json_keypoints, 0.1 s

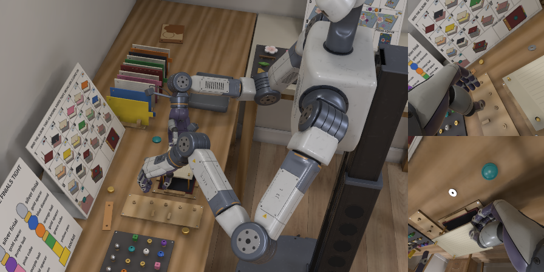R 486 -10 57, -25 95 -20, 9 -18 -98, 4, tips 15 38 123, 23 57 125, 4 57 125, -13 55 123, -28 55 109. L 498 201 96, 0 0 -100, -100 0 0, 31, tips 15 -24 125, 21 -70 126, 4 -70 126, -12 -70 122, -28 -72 110. Base. Camera 230 1342 1325, 9 -75 -66, -98 -17 6
{"right": {"points": [516.4, -123.2, 80.3, 484.8, -7.4, 68.5, 487.1, -11.8, 44.6], "thumb": [15.4, 37.6, 123.3], "index": [22.6, 57.4, 125.5], "middle": [3.7, 56.7, 125.3], "ring": [-13.2, 54.9, 122.7], "little": [-27.6, 55.0, 109.5]}, "left": {"points": [497.8, 201.2, 215.6, 472.2, 201.2, 95.6, 523.2, 201.2, 95.6], "thumb": [14.7, -23.9, 124.6], "index": [21.0, -70.0, 125.6], "middle": [4.2, -69.9, 125.8], "ring": [-12.4, -70.4, 121.6], "little": [-27.6, -72.4, 109.6]}, "base": [0.0, 0.0, 0.000]}

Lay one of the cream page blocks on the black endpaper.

{"right": {"points": [518.8, -121.9, 87.7, 485.9, -8.0, 64.6, 486.4, -16.1, 39.3], "thumb": [15.5, 36.4, 123.2], "index": [22.1, 58.0, 125.3], "middle": [3.7, 57.9, 125.2], "ring": [-13.2, 55.9, 122.6], "little": [-27.6, 56.2, 109.4]}, "left": {"points": [498.0, 201.1, 215.2, 472.4, 201.1, 95.3, 523.4, 201.1, 95.2], "thumb": [14.7, -23.7, 124.6], "index": [20.9, -69.4, 125.7], "middle": [4.2, -69.8, 125.9], "ring": [-12.4, -70.4, 121.7], "little": [-27.5, -72.2, 109.6]}, "base": [0.0, 0.1, 0.000]}
